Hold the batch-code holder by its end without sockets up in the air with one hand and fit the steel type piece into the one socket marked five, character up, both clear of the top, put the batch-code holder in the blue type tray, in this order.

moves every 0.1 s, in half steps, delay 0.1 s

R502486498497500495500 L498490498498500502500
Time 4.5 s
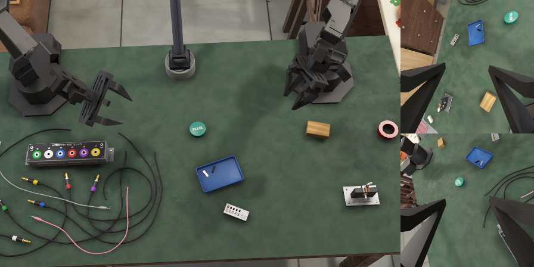C564 R444809413567574497461532414066 L557801415454577455475538589066

R508484489497498493500 L491494494499498508500
R515484474495494491500 L480504488499496516500
R525484448493486483500 L451518477502492535500
R538482421486478473496 L422532468507486554496
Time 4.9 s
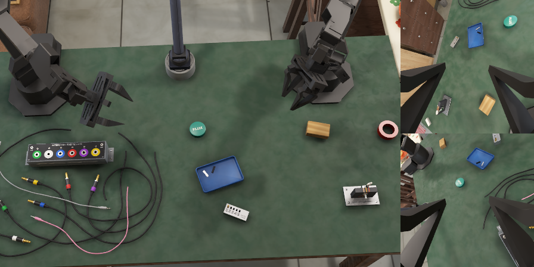C564 R446809410570572499468531411062 L552803413447572455470534589066

R546480400480472462500 L402538455512474569500
R550478389475470455500 L394540445515464576500
R545474392474476453500 L402538443517458568500
R539472405475482457500 L420534444515456551500
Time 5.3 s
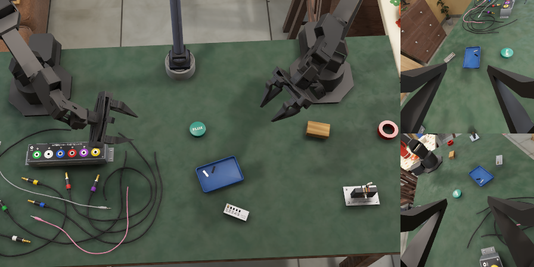C564 R452809396581558504488524404062 L538808407432555451450514585062

R532470420476488461500 L434528448516456537500
R530470430478490466496 L440524449515458529496
R531472428474490465500 L432538448519448521500
R530474422468492462500 L423550442524436516497
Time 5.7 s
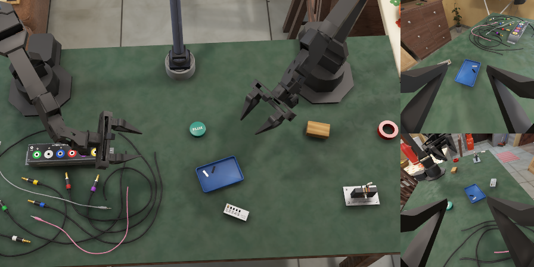C564 R457808385590544505499513401058 L528815399436549440430496571058

R524476429469494466500 L415560443527424509500
R518476444478498474500 L413560451530420501500
R510474465487500482500 L422564458533416496500
L429564467538416492500
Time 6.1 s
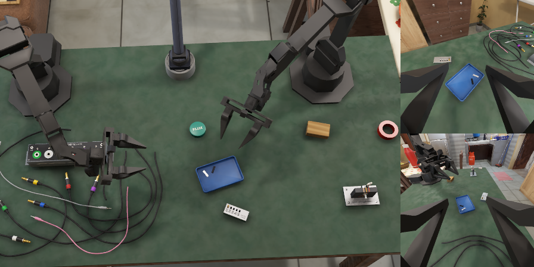C564 R460808377595532503503501400058 L516826391464559428407487536056

L433562476542418493500
L436558483544422493497
L440554486549424496500
L444550486553428501497
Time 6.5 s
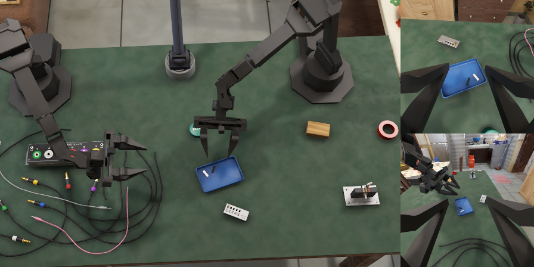C564 R460808377595530503503501400058 L506840387503579438402491484052

L447542491552436503500
L453532490548446506500
R501478492 L461518489537460506500
L469504491525474506500
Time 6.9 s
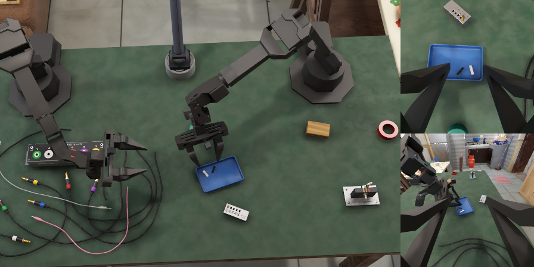C564 R460808377595530503503501400058 L500847387517591463410498456052

L479494492515486507500
L485486493
hold
hold
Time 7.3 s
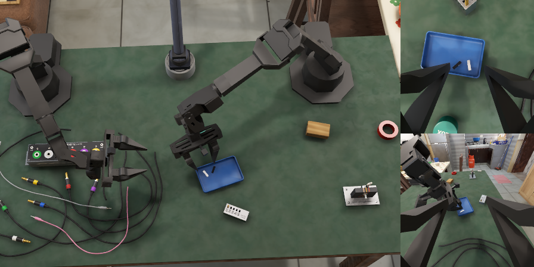C564 R460808377595530503503501400058 L498849387517593469412500452052

hold
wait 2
L494484489497496506483
L492490488499490508477
L492502488500482510500
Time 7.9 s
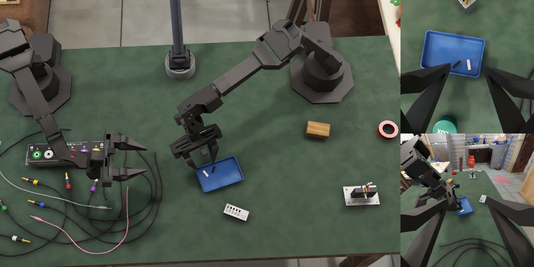C564 R460808377595530503503501400058 L498849387517594469412500452041

L490510486502476513485
L490516486502476513500
L490516486502476513500
L490516486502480513500
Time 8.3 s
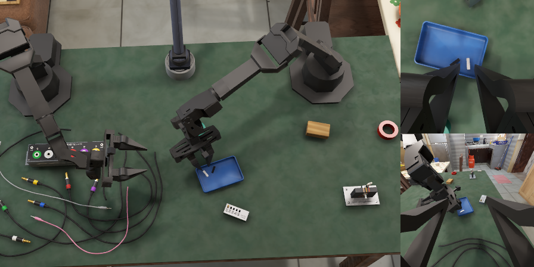C564 R460808377595530503503501400058 L497853387517595474418499442022

L490514488500484510500
L493516491501488508500
L497514493
L499508494499496504500
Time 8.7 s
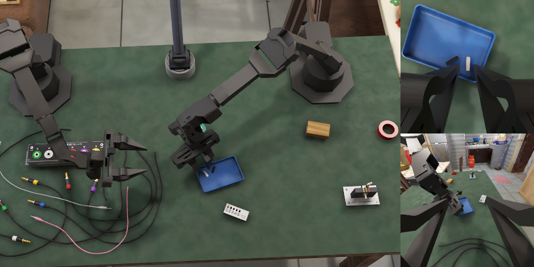C564 R460808377595530503503501400058 L497859387517596477423498436022

hold
L503498494
hold
hold
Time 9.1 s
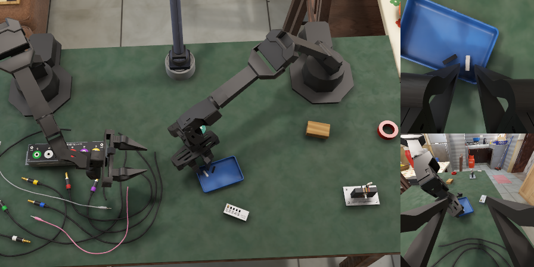C564 R460808377595530503503501400058 L497860387516596477424498435022

L501494494498498502497
L501494494498498502497
hold
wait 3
L503494494498500502497
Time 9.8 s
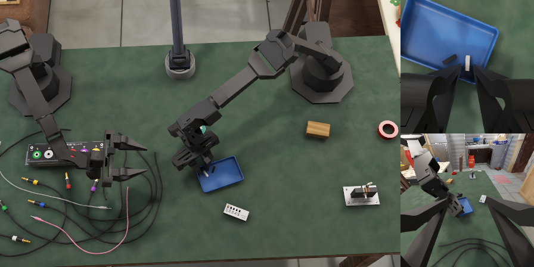C564 R460808376595530503503501400058 L497860387516596477424497435016

L503494492498500502494
hold
L505494495500498502487
hold
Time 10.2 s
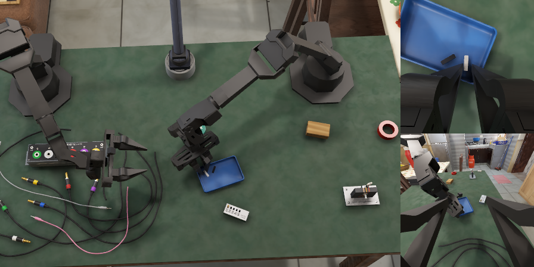C564 R460808376595530503503501400058 L497860387516596477424497436006

hold
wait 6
L499464494497498506500
R501476494 L493436491494502509500
L492420488486514512500
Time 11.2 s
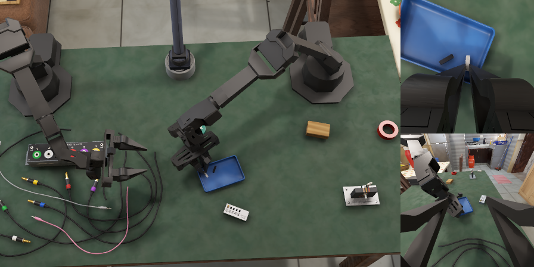C564 R460808376595530503503501400058 L497860387516596477424497435005

L491408484475532514500
L494412475464548518500
L495420471458560521500
L493426468453570524500
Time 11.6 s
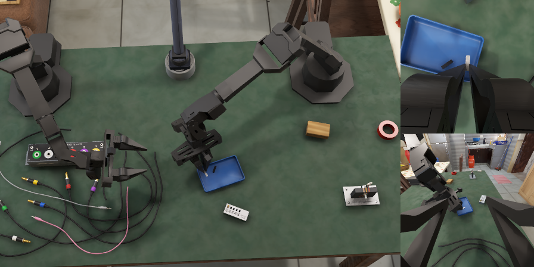C564 R460808376595530503503501400058 L497852384504593463413485454005

L491428468451574526500
R511478498 L493428470449576526500
R522480500495500495500 L497428469449576528500
R540484503 L499426471449576528500
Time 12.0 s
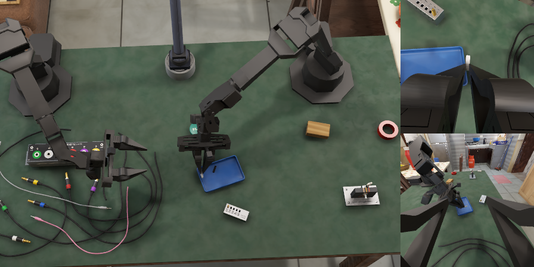C564 R461808376595530502502500400058 L496846380475580446405469498005

R558488504 L498424475447576527500
R568492506 L501422480447576527500
R573494502 L502422486447576527500
R573492502497500495500 L506428491447574527500
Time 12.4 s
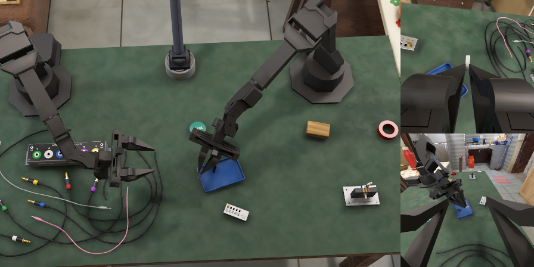C564 R468809377595530503503500400058 L496840377446563444416463539005

R571492500 L507438495448572530500
R571490502 L507432495448570534500
R573492502 L507420493445570537500
R573492502 L513426496447568538500
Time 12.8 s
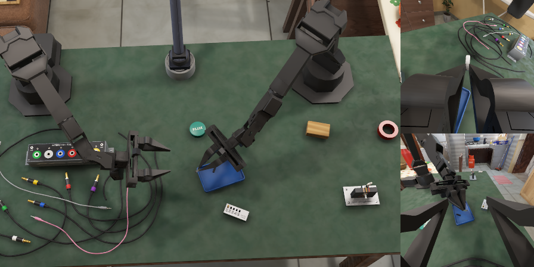C564 R479812377595530503503500400058 L496831376416536460449471581005

R572494504 L518432501449566538500
R567492501 L518434501451560536500
R559488500 L518442503456552533500
R545482500 L516452503467540527500
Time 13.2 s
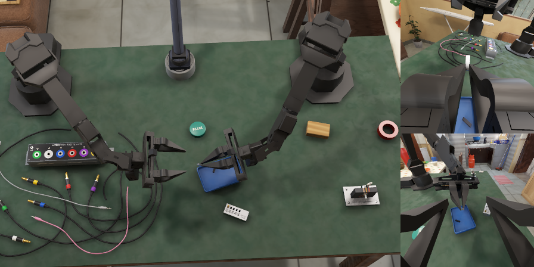C564 R488815378595530503503500400058 L499825377403515482480485597005

R533478498 L510462502477528518500
hold
hold
L501478494
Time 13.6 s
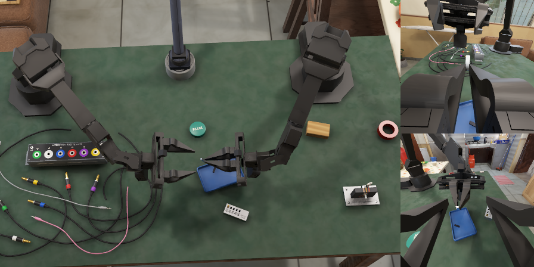C564 R492816378595530503503500400058 L501822378400506496496494600005

hold
L501478492493500505500
hold
hold
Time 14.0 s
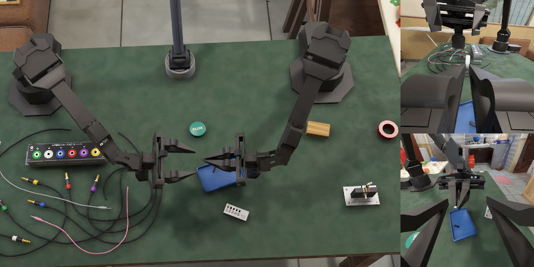C564 R492816378595530502503500400058 L501822378400506497497495600005

hold
R505468509497500493497
R503468517495502491488
R503478527496504487500
R506488536496504485490
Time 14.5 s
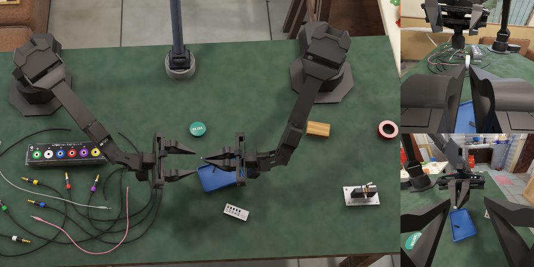C564 R492817378596530502502500400046 L501822378400506497497495600005

R508500536500506486500
R511512532502506488488
R514508523502506490500
R518498513501506492494
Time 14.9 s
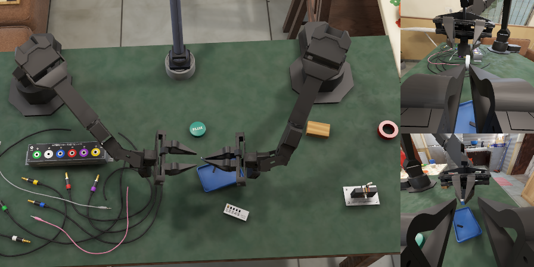C564 R494822383597525499499501400025 L501822378400506497497495600005

R519490507501504492500
R516484503499502494500
R512480502
hold
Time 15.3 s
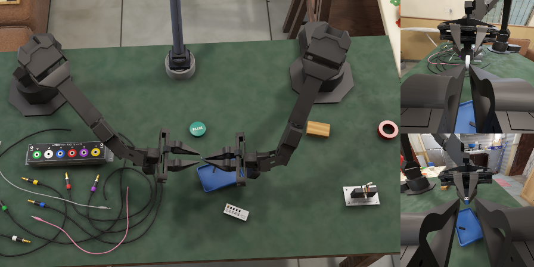C564 R495824384597524498497502400021 L501822378400506497497495600005

hold
R508476499
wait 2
R514478500497500493496
R520480501497500493492
R522480504
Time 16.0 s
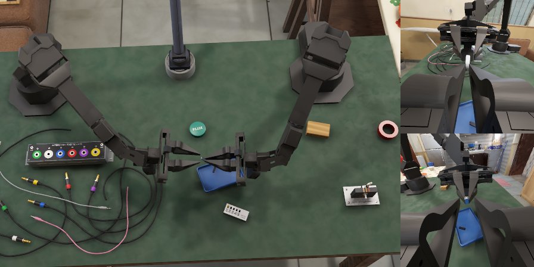C564 R496824384597523497497502400013 L501822378400506497497495600005

R520478503
hold
hold
hold
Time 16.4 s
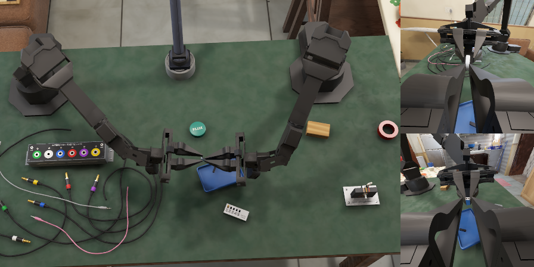C564 R497825385597523497497503400013 L501822378400506497497495600005

R508474499497500495486
hold
hold
hold
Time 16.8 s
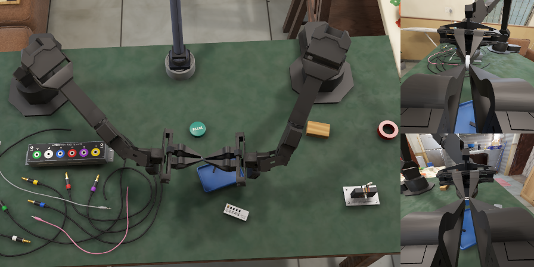C564 R497825384597523497496502400005 L501822378400506497497495600005

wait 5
R508474501497498495510
R508474501497498495509
hold
hold
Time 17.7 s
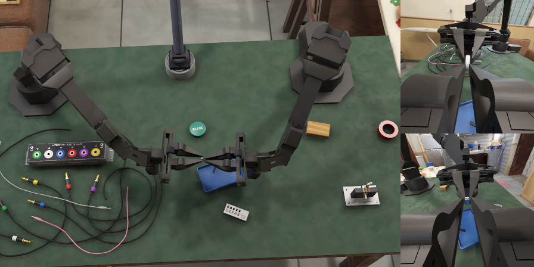C564 R497825384597524497497502400014 L501822378400506497497495600005

R506464501497498493500
R506446501493498491500
R506436501
R506434501492500488500
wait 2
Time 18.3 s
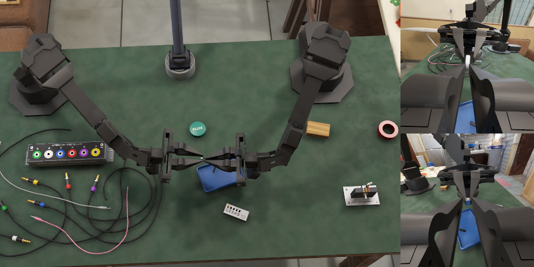C564 R497824384597523498497502400014 L501822378400506497497495600005

hold
hold
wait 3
R504444503493498491486
hold
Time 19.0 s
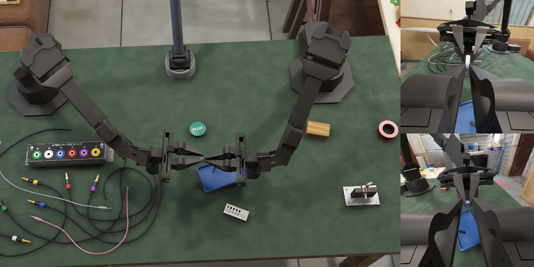C564 R497824384597522497497502400008 L501822378400505497497495600005

hold
hold
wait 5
L500480490495500503519
L502478490495500505521
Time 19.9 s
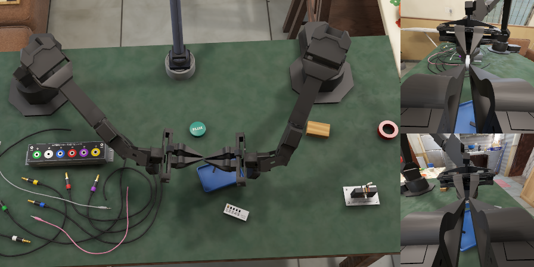C564 R497824384597522497497502400005 L501822378400505497497495600013

L511472494
L525470496495500503514
L539482486494506497500
L551496474494514487506
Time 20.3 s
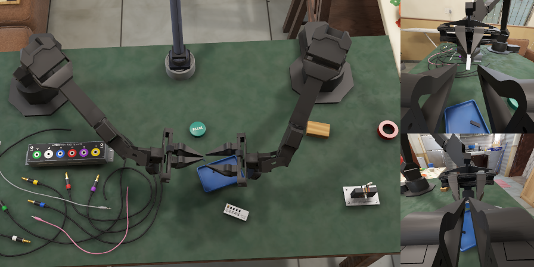C564 R497823384597522498497502400005 L504822378400507499499494600035

L558508459490524476500
R504446501493500493500 L558524445486532463505
R506446501494500497500 L555540438482536450500
R506444501493498505500 L552548436480538440504
